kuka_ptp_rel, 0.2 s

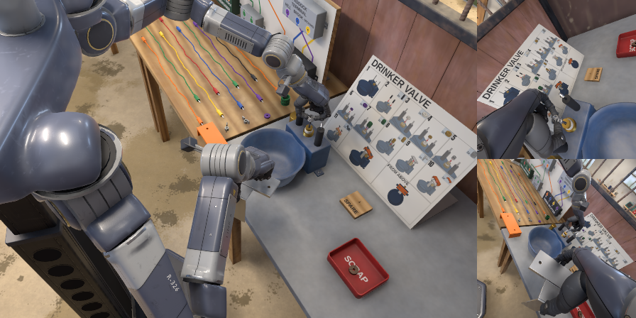R joints 57 52 -95 127 43 -74 20, 365 -65 233, 0 0 -100, 71 71 0, 83, tips 15 -2 125, 24 96 126, 6 96 125, -10 43 56, -22 42 51. L joints 38 76 -102 72 68 -38 18, 617 152 162, 0 0 -100, -90 43 0, 5, tips 18 -32 106, 18 -60 108, 7 -45 63, -10 -42 56, -22 -42 51. Torso joints 719. Base. Camera 215 -581 978, 15 61 -78, 97 -25 -1

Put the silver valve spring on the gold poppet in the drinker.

R: GRIP(68.1)
L: PTP_REL {A1 -0.34, A2 -0.50, A3 -0.04, A4 -0.72, A5 -0.13, A6 0.34, A7 -0.29}
L: GRIP(0.0)
